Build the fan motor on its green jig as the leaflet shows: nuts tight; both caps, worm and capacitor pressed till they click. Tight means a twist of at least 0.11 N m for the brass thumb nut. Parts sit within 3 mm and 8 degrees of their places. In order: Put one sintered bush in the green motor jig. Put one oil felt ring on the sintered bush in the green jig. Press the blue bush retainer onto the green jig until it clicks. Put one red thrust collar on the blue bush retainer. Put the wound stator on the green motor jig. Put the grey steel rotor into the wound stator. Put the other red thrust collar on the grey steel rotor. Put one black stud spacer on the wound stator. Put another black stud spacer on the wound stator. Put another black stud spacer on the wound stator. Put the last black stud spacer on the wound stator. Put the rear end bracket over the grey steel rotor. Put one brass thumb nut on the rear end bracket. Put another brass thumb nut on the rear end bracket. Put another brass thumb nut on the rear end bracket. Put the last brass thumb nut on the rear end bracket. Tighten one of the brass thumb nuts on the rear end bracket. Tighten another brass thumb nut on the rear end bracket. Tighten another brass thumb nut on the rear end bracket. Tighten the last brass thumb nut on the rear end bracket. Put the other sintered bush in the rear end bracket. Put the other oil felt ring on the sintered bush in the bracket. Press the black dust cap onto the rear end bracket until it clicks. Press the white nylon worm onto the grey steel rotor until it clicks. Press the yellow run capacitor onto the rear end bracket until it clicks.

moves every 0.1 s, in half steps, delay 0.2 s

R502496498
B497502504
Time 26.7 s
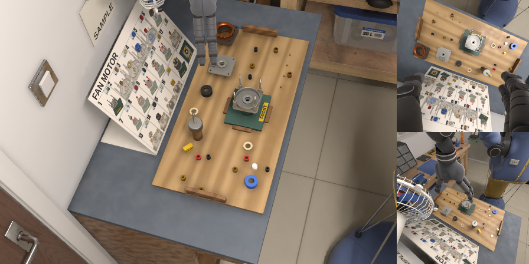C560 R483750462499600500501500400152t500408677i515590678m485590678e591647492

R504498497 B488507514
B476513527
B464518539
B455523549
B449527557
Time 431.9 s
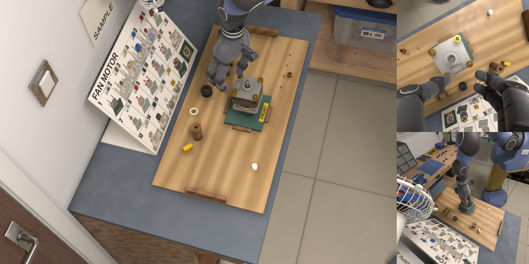C560 R498789452494600493440490420048t500464676i515534678m485534678e609676483

R529496493498414500500e498486488
R528496497498410500500
R531496503500404500500
R531496505500400500500
R530496511500400500500
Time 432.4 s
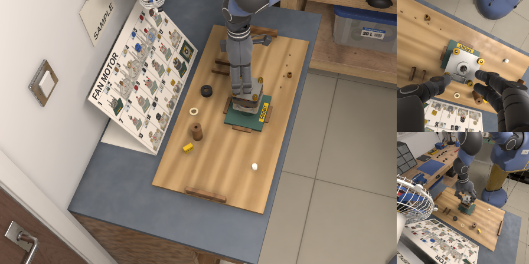C560 R505789450501600491521491403048t500464676i515534678m485534678e610668478

R527496518500400500500
R524498522500400500500e486452444
R521498525500400500500
R515496526500402500500
R509496529500400500500
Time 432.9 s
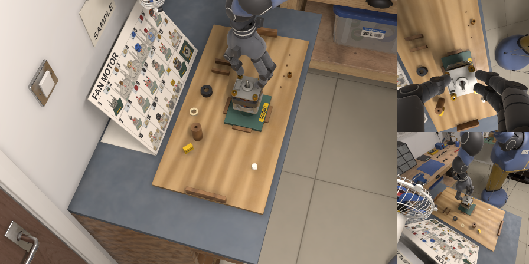C560 R512789455508600496590491458048t500464676i515534678m485534678e609654464

R503496530500400502500
R497496529500398502500
R493496528500396502500
R486496525500394502500
R482496523500392502500e469482440
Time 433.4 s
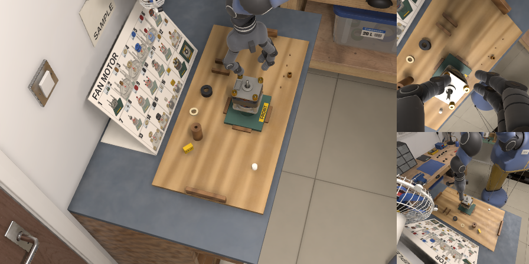C560 R511789463508600504587491548048t500464676i515534678m485534678e605644448

R477496518500394502500e472490454
R476496512500398502500e481502483
R475496506500400502500e488508502
R474496500500398502500e489510506
R475496496500410502500e489510504
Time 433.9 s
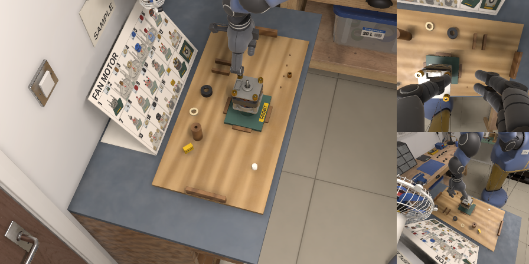C560 R504789468501600509510491599048t500464676i515534678m485534678e601641438

R487496496500448502500e489510506
R498496498500482500500e491508508
hold
hold
hold
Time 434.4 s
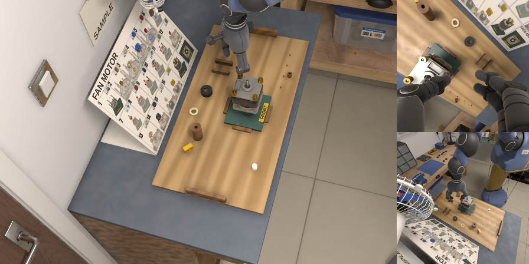C560 R501789467497600509468491594048t500464676i515534678m485534678e600641438

R504508499e489516516
R504516499500508502500e490528536
R514514502500540500500e499534555
R525510502502574500500e501534555
R531510501502596500500t500499501e502532548
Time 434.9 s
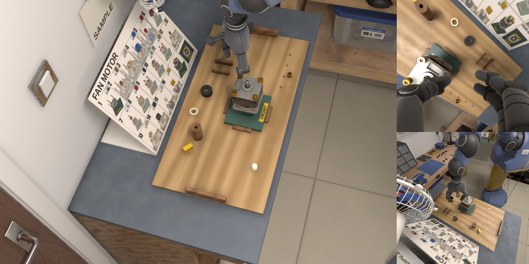C560 R502790468498600508487492599047t500465675i515534678m485534678e601644445

R534510494502606500500t500498502
R532510488504610499500
R529508483504608497500
R527510479503606495500
R522510476503604495500t500496502
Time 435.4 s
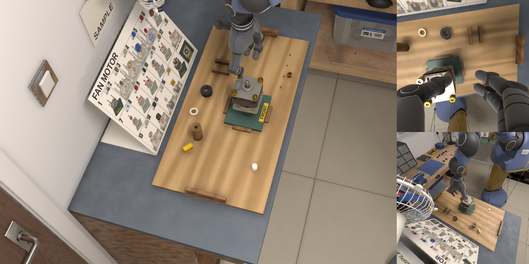C560 R510790465505600505573494568046t500466676i515534678m485534678e607651458

R518510473503604495500
R513510471501602496500t500495502
R507510470501602494500t500494502
R503510469499600494500
R497510472499594494500t500494502
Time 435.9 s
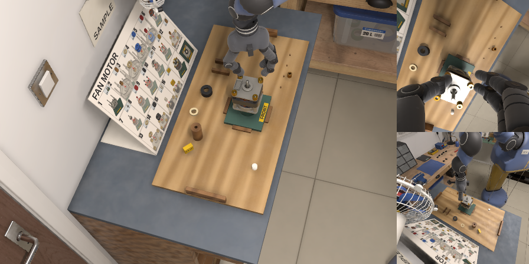C560 R512790458506600499599494491046t500466676i515534678m485534678e610661471

R494510477499586494500t500494502
R490510477497586494500t500494502e481536520
R484510478497592496500t500493502e486538523
R480510481495596497500e485552533
R477510486495598497500t500493502
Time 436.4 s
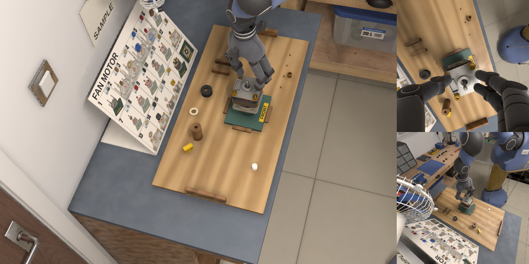C560 R509790452504600494560493421047t500465677i515534678m485534678e610670479

R474510490496600499500
R475512494496600499500t500493502
R474512502496600501500
R475512506496602501500
R478512512494604501500t500494501
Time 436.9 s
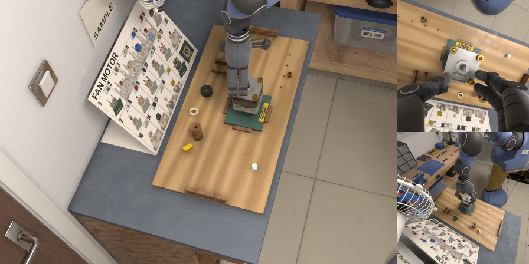C560 R501790450497600493475493403048t500463677i515534678m485534678e608682486

R481512518494606501500t500495501
R485512521494606503500t500496501
R488512522496606503500e498548525
R494512525496608503500t500497501e497542521
R498512527499608504500t500497501
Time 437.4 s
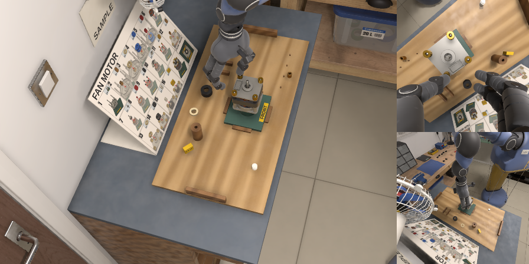C560 R495790456492600498407492463050t500462677i515534678m485534678e606690490

R505512528499606504500t500498501
R508512525499602504500t500499501e505528515
R512512522499598506500e506518511
R511512516501576506500
R505512507501540506500t500499502
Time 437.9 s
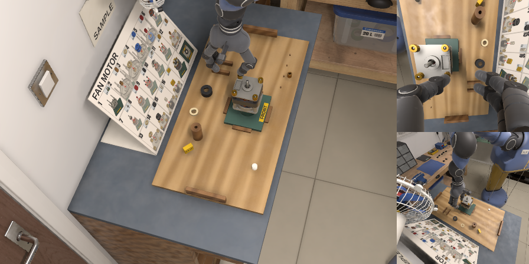C560 R497790464494600505419492558050t500462676i515534678m485534678e605693492

Rt500499502
Rt500500502
Rt500500501
R498508498
R498498498t500501500e504490497
R498488498e507474491
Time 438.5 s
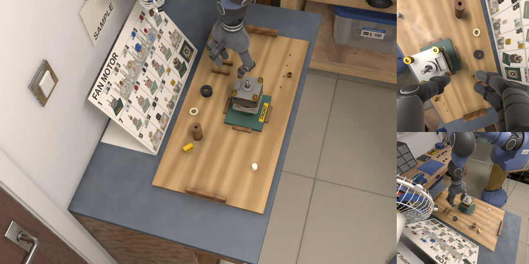C560 R497790465494600505425492565049t500462677i515534678m485534678e606694492

R499476496503502504500e506468487
R506472497502480502500i500491500m500491500e506468485
R510476496506440497500t500501499i500488500m500488500
R510488496507412491500i500488500m500488500
R506494497506402489500t500506499i500499499m500499499
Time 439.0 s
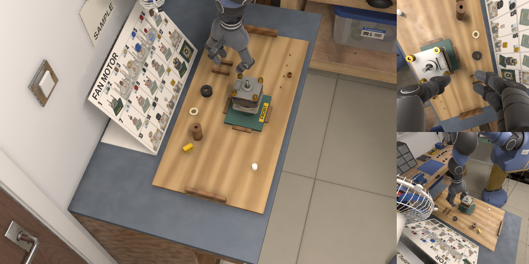C560 R497786465493600506414491550042t500464677i515528678m485528678e607685488

R506498497504400489500t500515497i500496498m500496498
R508498497502400489500t500507500i500497500m500496500
R510496496502402489500t500509501i500497501m500497501e491466471
R507496495503402491500t500502501i500498501m500498501e488462466
R505494495503400491500t500504500
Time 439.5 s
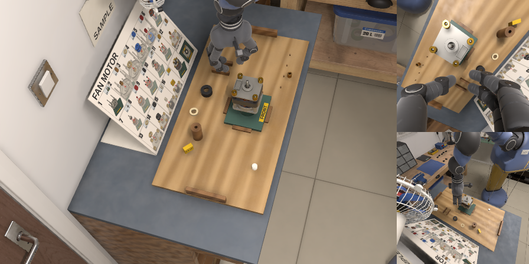C560 R498786464498600506411501454022t500476677i515521678m485521678e606675481

R508496497500400490500t500506498i500494498m500494498
R508496497500402490500t500512496i500490497m500489497
R508498497500402490500t500501500i500499500m500499500
R505496495498400488500t500496502i500504502m500504502
R505496495498400488500i500506502m500506502e480466453
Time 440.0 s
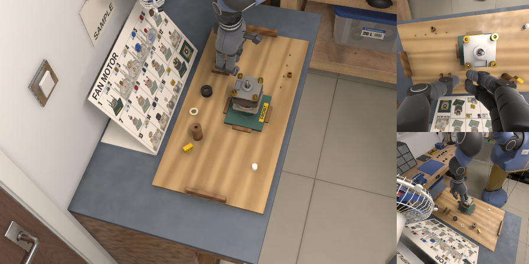C560 R499786463501600507474507404006t500485674i515514676m485513676e604664471

R505496495496402490500
R507496495496402490500
R507496495496400489500m500501500
R507496495494400489500e479470447
R507496495492402489500
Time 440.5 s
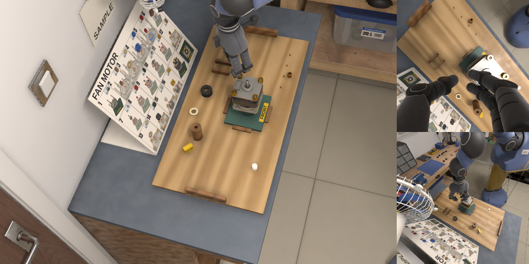C560 R500786462505600507562502421018t500479677i515520678m485519678e601654458

R507496495492402489500
R507496495492402489500
R507496495492402491500
R507496495490402492500
R507496495490404490500
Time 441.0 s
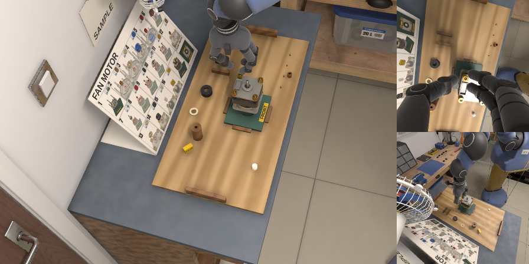C560 R501786461509599508599490510018t500479677i515520678m485519678e597646444

R506502497490424492500
R506514497495460495500e480514503
R504522499e485526529
R504526501e486530535
R502522500e487530533
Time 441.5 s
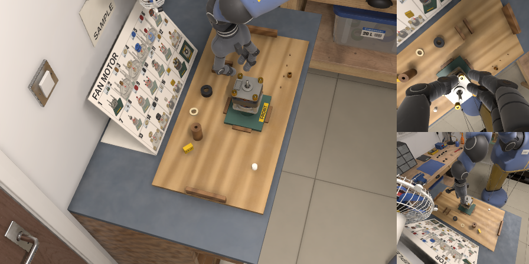C560 R502790460512599507584486552018t500479677i515520678m485519678e593645438

R502516498e489528528
R503510495e490522522
R504502497
hold
hold
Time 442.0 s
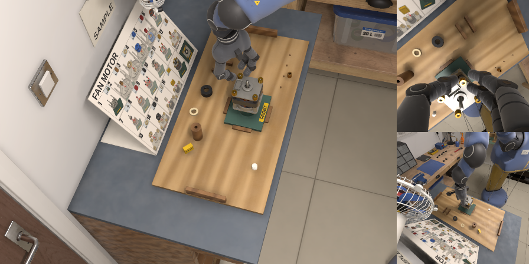C560 R502794460511599507584487552018t500479677i515520678m485519678e593649444

R502498500e492514514
R502500500t500504500i500495500m500495500e493518519
Rt500505500
R504498497t500505500i500495500m500494500
Rt500505500i500494500m500499500
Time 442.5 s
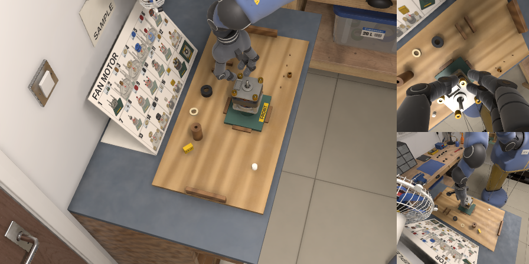C560 R502794460511599507585487552012t500482677i515516678m485517678e593651446

Rt500501500i500495500
Rt500499500i500494500
Rt500502499i500499499m500497499
Rt500510496i500494497m500491497
Rt500519492i500489494m500485494
Rt500524489i500485493m500481492
